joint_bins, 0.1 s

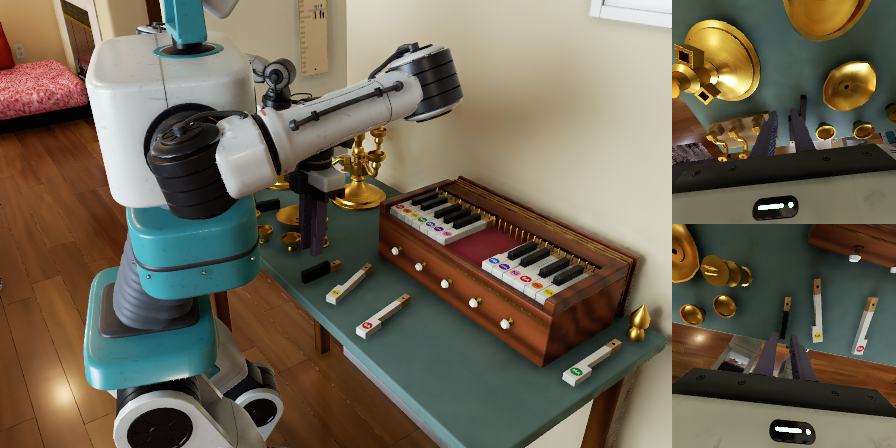R joints 103 -4 -109 109 -79 67 87, 254 59 79, -8 -3 -100, 36 -93 0, 22. L joints 99 99 -112 128 -96 90 -138, 237 425 70, -19 4 -98, 20 -98 -7, 24. Torso joints 327. Base. Camera 27 -876 658, 25 84 -48, 96 -29 -2

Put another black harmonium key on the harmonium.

128 127 128 128 127 127 129 45 128 128 128 128 128 128 128 47 128 128 128 128
